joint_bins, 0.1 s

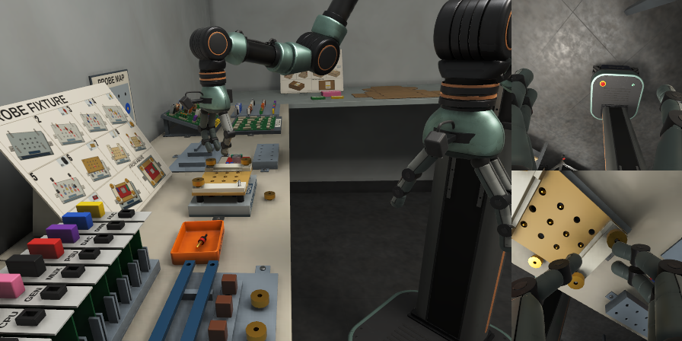R joints 20 15 82 14 -102 87, 523 -339 112, 0 0 -100, 1 -100 0, 31, tips 0 -25 145, 12 24 146, -12 23 146. L joints 13 -10 93 -10 -106 89, 484 182 114, 0 0 -100, 0 -100 0, 126, tips 0 75 145, 12 -74 147, -12 -74 147. Torso joints 880. Base. Camera 941 364 348, -56 -75 -35, -79 61 -5

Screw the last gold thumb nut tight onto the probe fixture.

124 122 133 122 127 89 65 128 128 128 128 128 128 128 128 128 128 128 128 128 128 128 255 128 128 128 128 128 128 128 128 128 128 128 128 128
